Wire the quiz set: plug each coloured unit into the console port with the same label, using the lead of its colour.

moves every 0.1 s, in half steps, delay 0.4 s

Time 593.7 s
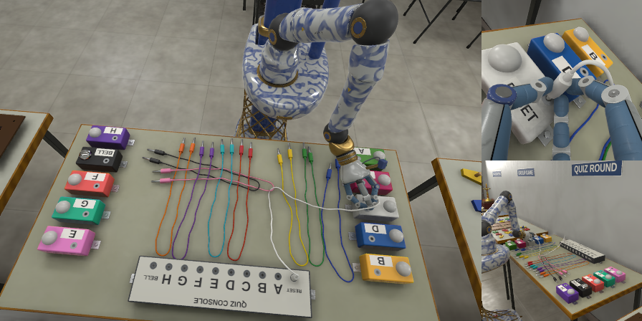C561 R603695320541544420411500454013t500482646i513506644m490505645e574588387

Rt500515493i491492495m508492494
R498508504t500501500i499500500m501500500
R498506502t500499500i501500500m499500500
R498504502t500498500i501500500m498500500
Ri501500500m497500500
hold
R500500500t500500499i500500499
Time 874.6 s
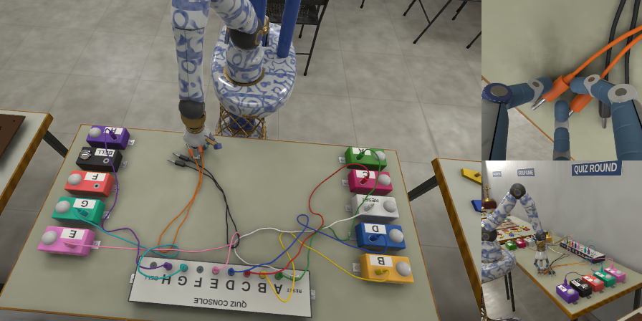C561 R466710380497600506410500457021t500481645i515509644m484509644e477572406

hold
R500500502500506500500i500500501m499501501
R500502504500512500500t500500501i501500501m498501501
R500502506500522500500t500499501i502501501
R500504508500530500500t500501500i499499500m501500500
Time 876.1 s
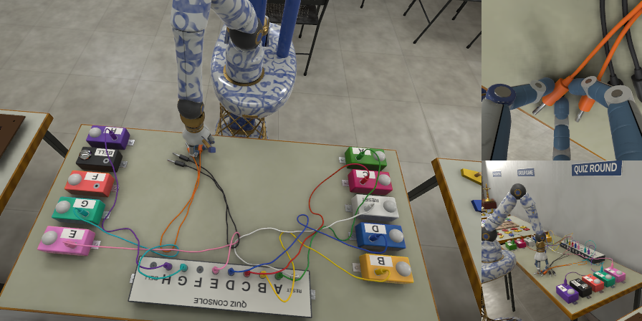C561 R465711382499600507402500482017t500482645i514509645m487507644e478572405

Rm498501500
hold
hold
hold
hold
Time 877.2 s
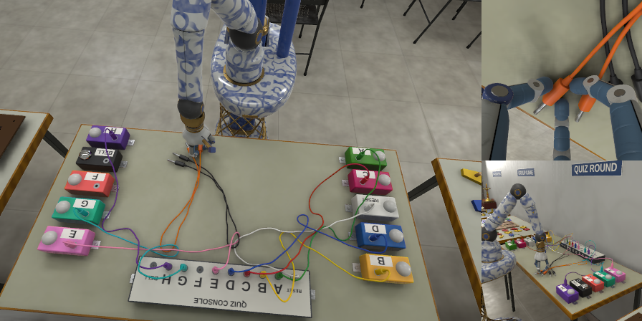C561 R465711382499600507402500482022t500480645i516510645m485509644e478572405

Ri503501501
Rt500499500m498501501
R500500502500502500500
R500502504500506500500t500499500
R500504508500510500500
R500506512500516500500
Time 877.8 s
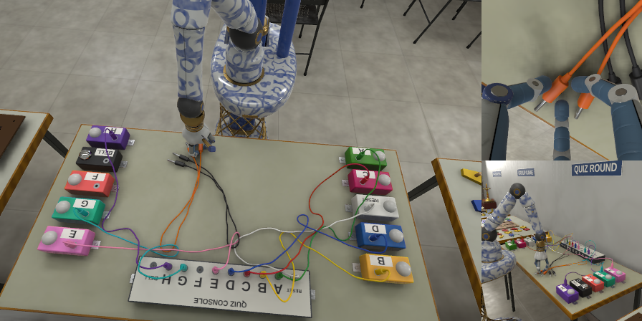C561 R465710382499600507402500482028t500478646i519511646m481511646e478571406

R500506512500518500500t500503500i497498500m503498500
R500504508500514500500t500509500i492496500m508495500
R500504504t500511500i490495500m510494500
Rt500501499i498500499m503498498
R502506502t500507495i491495494m510494493
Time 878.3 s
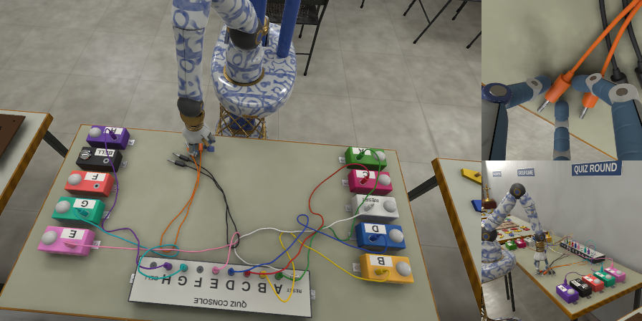C561 R465710384499600507401500489030t500477646i520511646m480511646e478571406

Rt500513492i483490489m517490488
R500504502t500516492i482489489m518489488
Rm517488489
R500502502500500500500i485490491m515488490
hold
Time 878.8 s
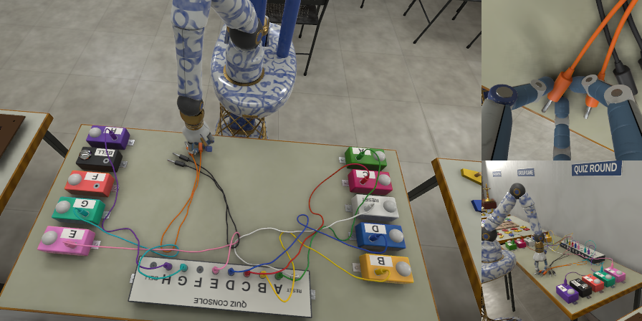C561 R465711384499600507400500495020t500481646i516509646m485509646e478571406

hold
R500488500
R500470500
R498438500t500516492i487489491m514488491
R494412498498502500500
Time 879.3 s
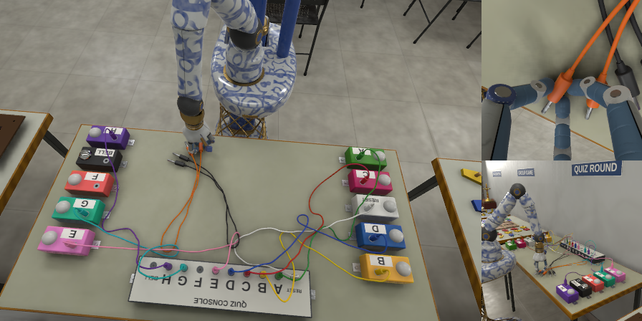C561 R465711385500600507400500495015t500482645i512508644m488508644e478572406

R480396492492508502500
R464396484488514506500
R450402475482518508500i487488491m513487490
R440406469478522510500
R432410467476524510500
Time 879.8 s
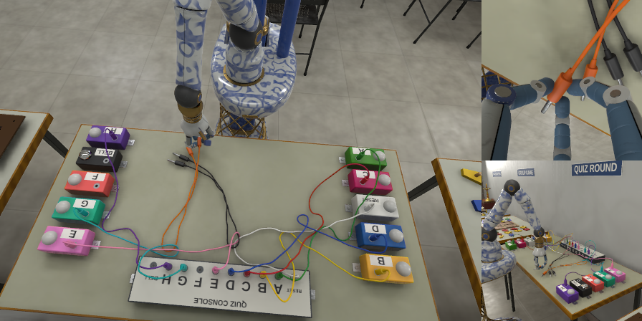C561 R465699384499600506400500496015t500482645i513507644m488508645e482564415

R430418465476524512500
R428432463474526514500
R429448461474528514500
R427468461474528516500i488488492m512486491
R427486461474526516500
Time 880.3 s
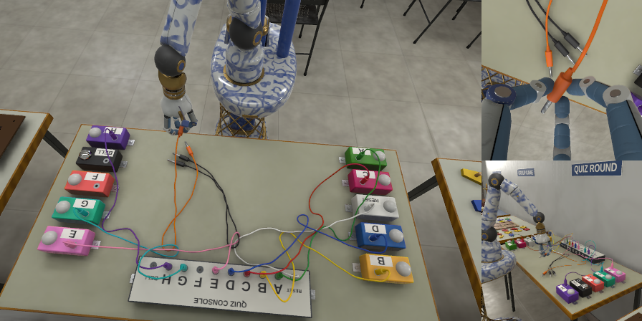C561 R452674377492599490401494514015t500482646i513507644m488508645e492556433

R423496459472524518500
R419502457472524520500
R415504453470522522500
R413504451470518522500
R409504451470514522500
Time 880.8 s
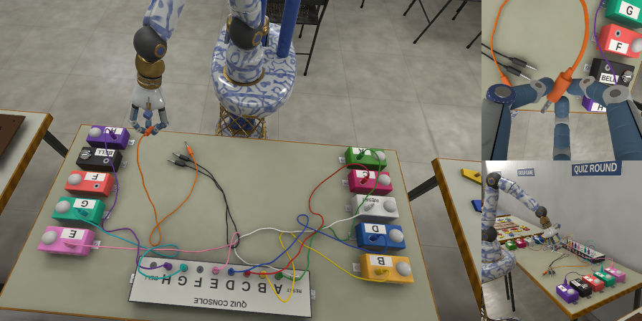C561 R432662366475593471409488539015t500482646i513507644m488507645e491556434

R405504449470510522500
R407510449468506524500
R413518453468502524500e426546469
R431530461468502522500t500517491i489488492m511487492
R450542471468500520500
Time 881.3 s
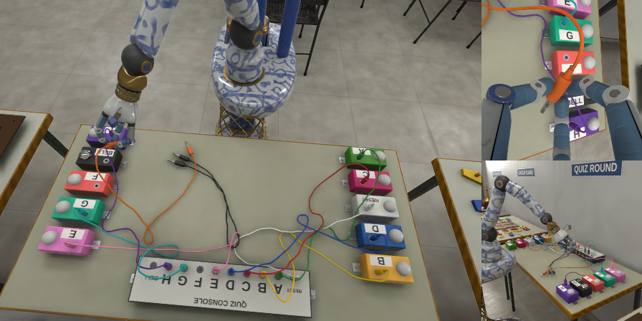C561 R409662354454577456420486558015t500482646i513507644m488507645e482561425

R474550484466502518500
R490554494466504518500
R500556498466508518500
R500554498468510516500
R500552498472510514500i490487492m510486492
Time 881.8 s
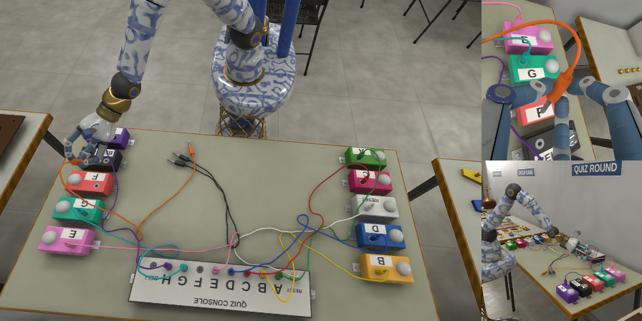C561 R388667342440553439424489565016t500481646i513507644m488507645e464572417

R500544496478510510500
R500532498486508506500
R500520498
hold
hold
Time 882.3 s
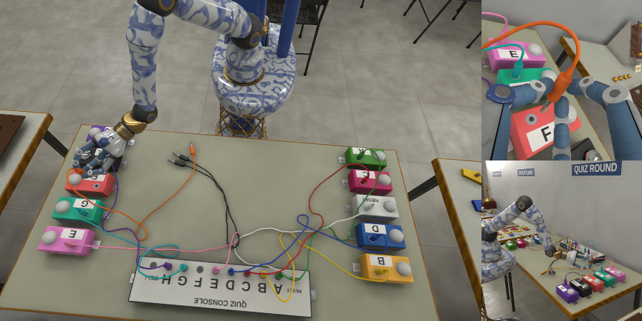C561 R386680341430525433430498572016t500481646i513506644m487507645e451590408

R502500500498500500500
hold
R500500500500500500500t500518491i491488493m509487493
hold
R500500500
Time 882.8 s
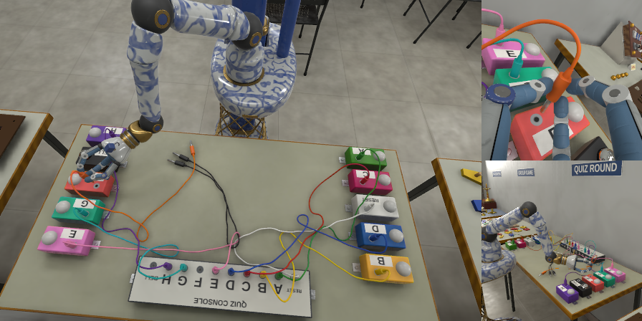C561 R386685340427519434433501574016t500481646i513506644m487506645e448596405

R500504500
R498510502
R496518502
R496524502
R498524500
R500520500t500517492i483492490m518490489
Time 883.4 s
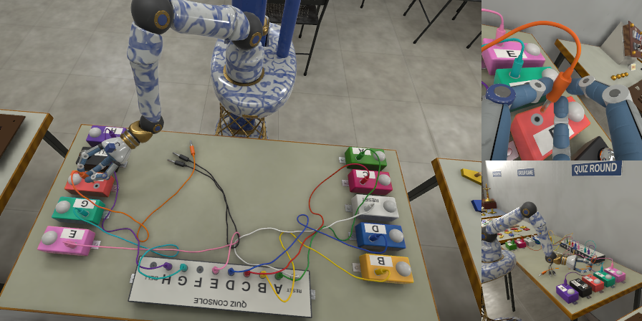C561 R386685340427518434433502574016t500481646i513506644m487507645e448597405

R500516500
R500512500
R500508500
R502506500
hold
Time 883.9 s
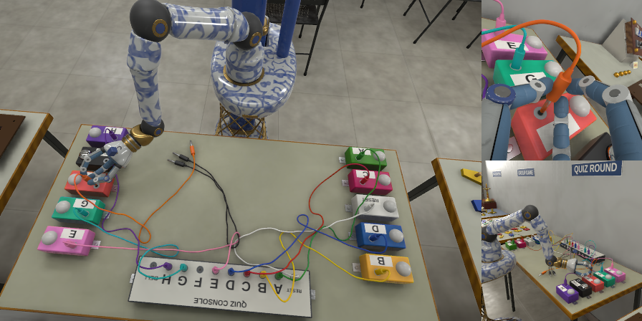C561 R385691340427518434433502574016t500481646i513506644m488507645e446601404

hold
hold
R502500502502500498500t500522488i478486483m524485482
R504500504504500496500t500524487i476485482m525484480
R504498506508500490500i476485482m526484480
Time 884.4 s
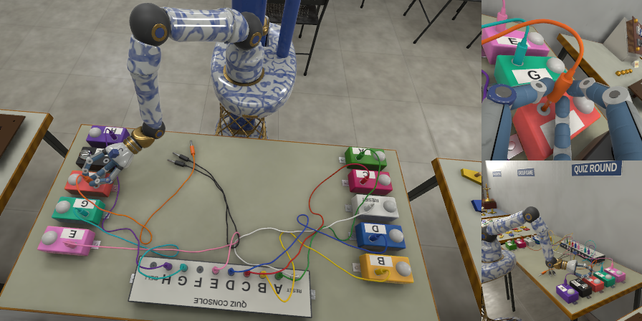C561 R386693340427518434433502574014t500482646i511508644m489508645e445603403

R504498506514500484500
R504502504518500480500
R502506500520500478500
R500510498518500478500
R502512500516500482500
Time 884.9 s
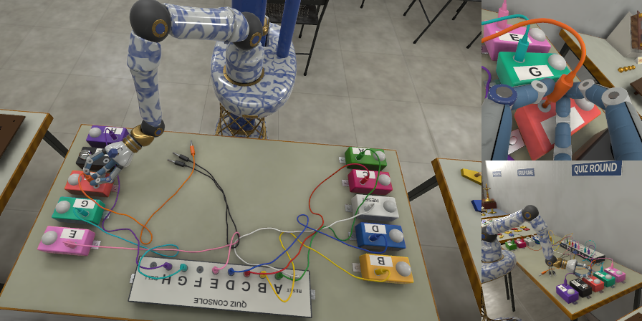C561 R386693341428525435433502574011t500483645i509508643m492508644e446601404

R502512502
R502512502506500494500t500525486i480485484
hold
hold
R500500500500500500500
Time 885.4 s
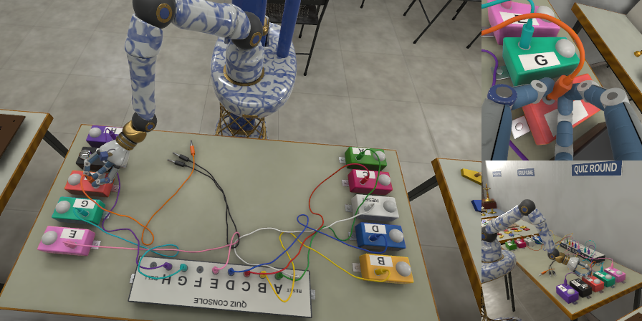C561 R386695341434545440433501574008t500482646i507507642m496507642e450593406

hold
hold
hold
R500500500
hold
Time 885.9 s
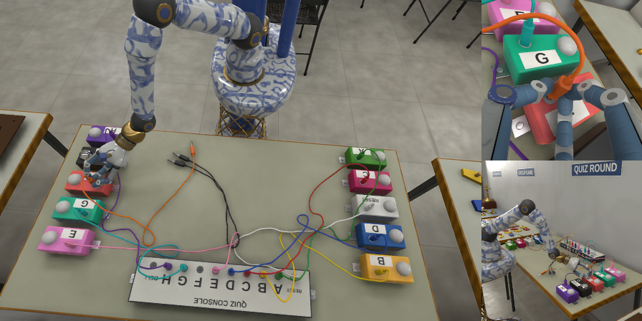C561 R386696341434546440433501575008t500482646i507507642m496507642e450593406

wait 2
Rm519485483
R502502502t500522488i483487487m516487486
R504504506t500511495i495494496m503494496
R504506506502500498500t500499500i509502503m489502503
Rt500495501i513504504m485505504
Rt500495500i514504504m485505504
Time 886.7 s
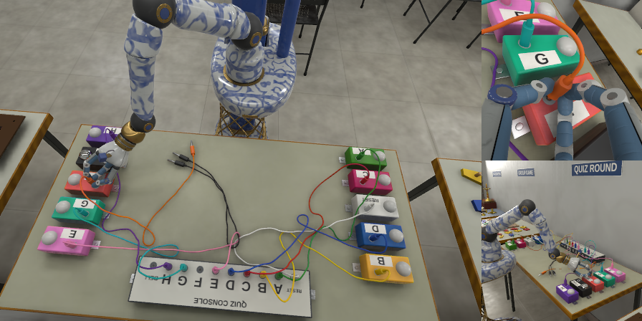C561 R386696341434546440433501575008t500483646i507507642m496507642e450593406

Rt500496500i512503503m487504503
Rt500498500i504501501m486504503
Rt500500501i499500500m485504504
R500502502t500501500m484504504
Rm483505504
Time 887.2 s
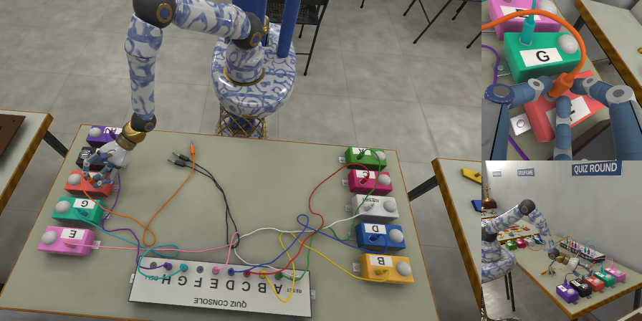C561 R386696341434547441433501575021t500478647i517510646m489509644e450593406

R498496504502500498500m483505504
R498486504504500494500m482505504
R498472502510500488500m484505504
R498460498516498482500
R500456496518498482500m501500500
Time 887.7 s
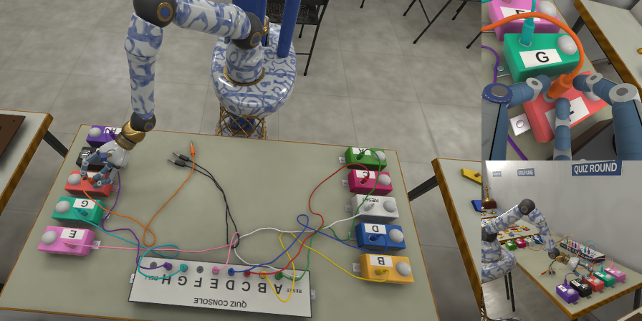C561 R386696341434547441433501575026t500477647i520511646m486510645e450593406

R500464496518498482500m507499498
R500478494514500486500t500505500i496498500m511496498
R498490490m509497498
R500498490502500498500t500505500i496498500m507497499
R500500494t500505500i496498500m506497499
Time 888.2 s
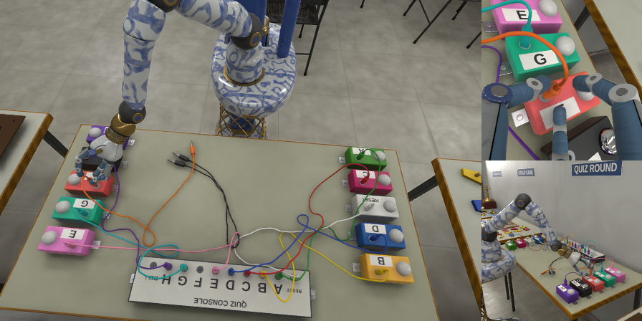C561 R386689342441560446433500574037t500477647i520511646m469515649e455584410

R500500498t500505500i496498500m505497500
Rt500505500i496497500m505498500
Rt500505500i496497500m505498500
R500502498t500505500i496497500m501500500
R498504498t500505500i495498500
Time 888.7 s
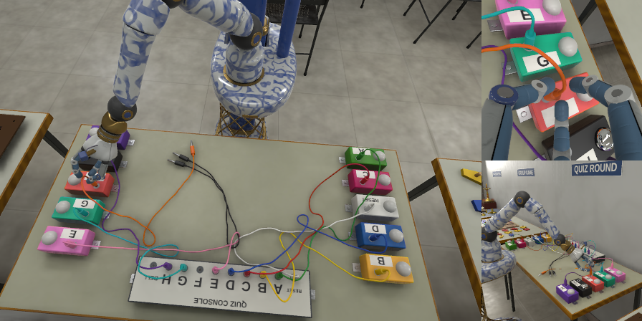C561 R386686340445567450433500574022t500483647i516509647m481511647e459582409

R498508500t500505500i495498500
R500516500t500502500i495497500
R500528500t500500499i494496499
R500538500i493496498
R498544500t500502499i496498498m498497500
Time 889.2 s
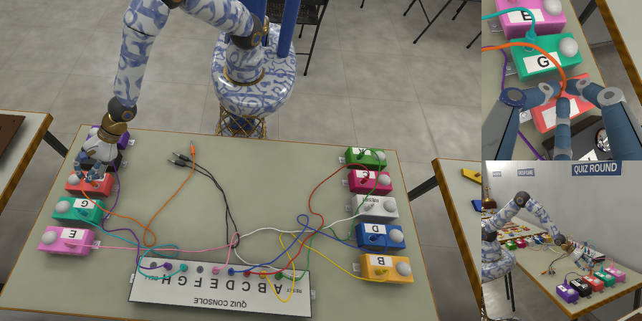C561 R386686339445567450433500574011t500490647i510506647m485511647e458582408

R500544500t500509497i488494493m505492497
R498534500t500516493i480489487m513488492
R498524500t500520489i475486482m517485488
Rt500519489
hold
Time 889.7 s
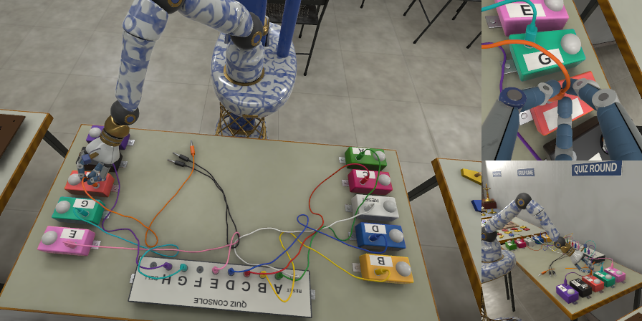C561 R386691340444566450433500574008t500490647i509504649m489511646e456585407

hold
R498520502t500517491i477487483m516487490
R498516502t500509494i486492489m509491494
R496510502t500495499i502501496m498497500
R496506504t500486500i511506499m491501502
R498502506t500485501i513508500m489502503
R504498508t500486502m488502503
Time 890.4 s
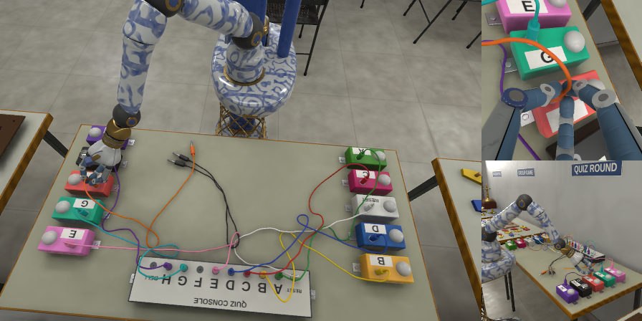C561 R386693339444566449433500574006t500492646i508505648m491513644e455586407

R516488516i505503500m494499501
R532482528t500499500i501501500
R549476541504496500500t500502500m500499500
R565474551510494498500t500503500
R575474553518488498500m501500500
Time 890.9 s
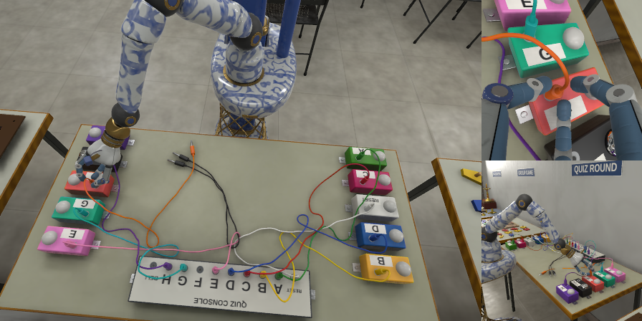C561 R386693340445567450433500574029t500477646i519511647m482513647e455586407

R577480549524484498500
R571486539530482496500
R566492531532480496500
R564496525534478496500
R560498523534478494500
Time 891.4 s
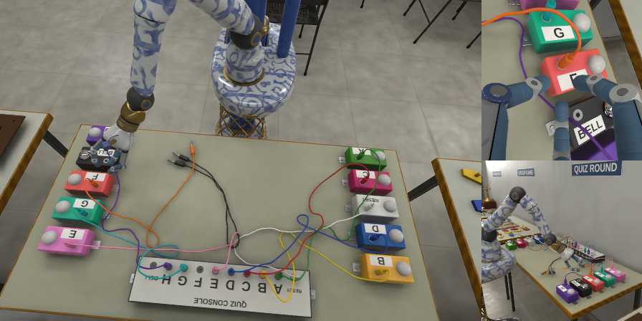C561 R400687351447570452429495570031t500477647i520512646m479512647e464574414

R560498523534480492500
R558498523532478490500
R558498521530476488500
R558500523528476486500
R558500523526474484500
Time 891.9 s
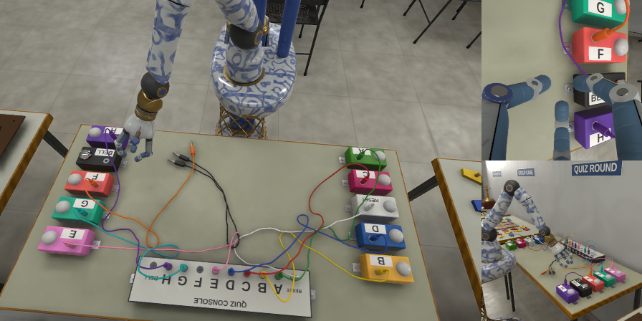C561 R418685360457583464417480552031t500477647i520512646m480512647e480566414

R558500523524474484500
R556504523522472482500
R558512523522472482500
R556526523520472482500
R558538521520470482500e480510488
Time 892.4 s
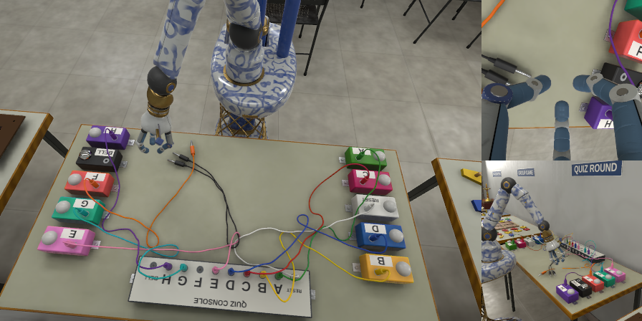C561 R434685367472594479406478528031t500477647i520512646m480512647e489563415

R558548521520470484500e478518476
R554554521520472486500e482524464
R548554517518478490500e487526458
R536548512516484494500e491526460
R520534506510490496500e492520472
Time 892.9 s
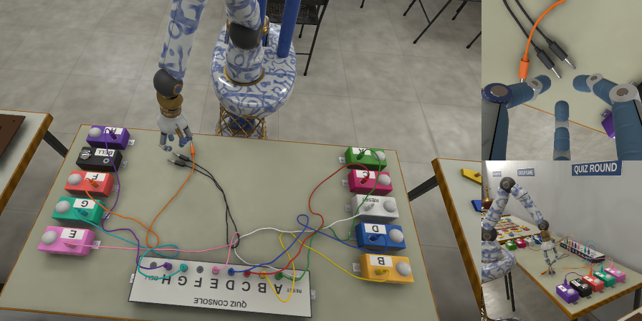C561 R449690373490599493400490499031t500477647i520512646m480512647e487563416

R510522502e494514482
R502510500
hold
hold
hold
